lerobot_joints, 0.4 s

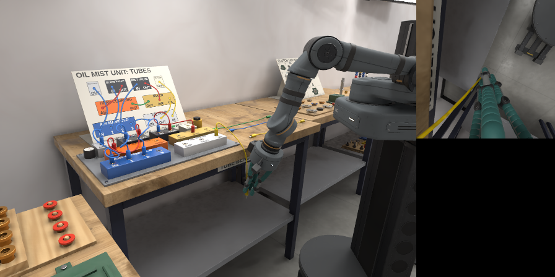R joints -108 108 70 94 -100 15 163, 473 83 666, 28 -23 -93, -93 -32 -20, 15. Torso joints 717. Base. Camera 566 995 1184, 6 -94 -33, -100 -7 0
{"j1.pos": -107.6, "j2.pos": 107.6, "j3.pos": 70.5, "j4.pos": 94.3, "j5.pos": -100.2, "j6.pos": 15.2, "j7.pos": 163.3, "grip.pos": 12, "t1.pos": 717.1, "forward.pos": 0.0, "left.pos": 0.0, "turn_left.pos": 0.0}

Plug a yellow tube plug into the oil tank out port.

{"j1.pos": -107.2, "j2.pos": 106.8, "j3.pos": 64.1, "j4.pos": 100.2, "j5.pos": -98.0, "j6.pos": 15.3, "j7.pos": 161.4, "grip.pos": 0, "t1.pos": 717.1, "forward.pos": 0.1, "left.pos": 0.0, "turn_left.pos": 0.0}
